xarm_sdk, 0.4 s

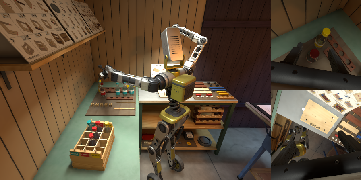R 301 -356 509, 0 0 -100, 0 -100 0, 110. L 732 262 218, 68 5 -73, 7 -100 0, 66. Base. Camera -592 965 826, 67 -59 -45, -67 -74 0
right.set_servo_cartesian([301.3, -356.1, 508.6, 179.9, 0.0, 0.0])
right.set_gripper_position(850)
left.set_servo_cartesian([732.3, 262.2, 218.0, -180.0, -43.0, 4.3])
left.set_gripper_position(509)
base.move(0.0, 0.0, 0.0)

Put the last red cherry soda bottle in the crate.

right.set_servo_cartesian([301.4, -356.0, 508.6, 179.9, 0.0, 0.0])
left.set_servo_cartesian([734.0, 259.0, 177.3, -179.9, -42.9, 2.6])
left.set_gripper_position(369)
